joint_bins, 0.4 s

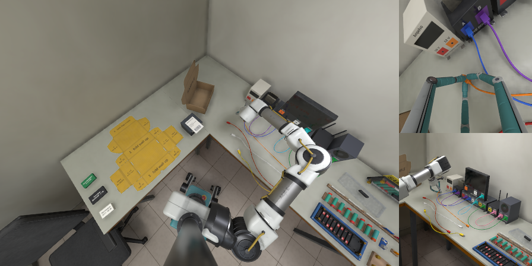R joints 119 22 -124 81 -103 46 62, 795 -60 40, 61 4 -79, -78 -12 -61, 5, tips 0 -5 197, 9 4 199, -10 4 198. Torso joints 232. Base. Camera 165 17 929, 34 16 -93, 42 -91 -1

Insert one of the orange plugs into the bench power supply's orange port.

123 104 126 113 100 159 196 0 128 128 128 128 128 128 128 128 128 128 128 128 128
